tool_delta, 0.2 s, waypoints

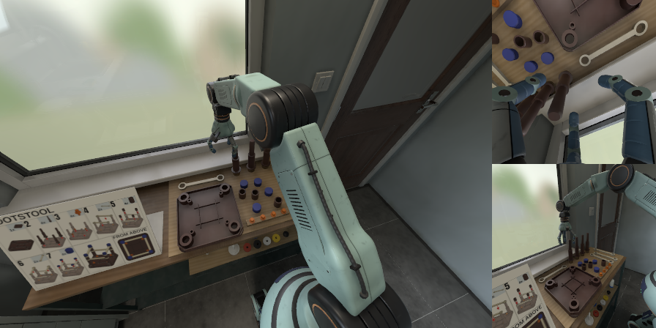R -93 520 553, -1 100 -6, -71 3 71, 86, tips 0 -56 147, 43 25 147, -41 23 147. Base. Camera 743, 0 75 66, 100 0 0

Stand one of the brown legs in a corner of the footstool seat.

R467492468499496485482t500508500i490494500m510494500 B500500500
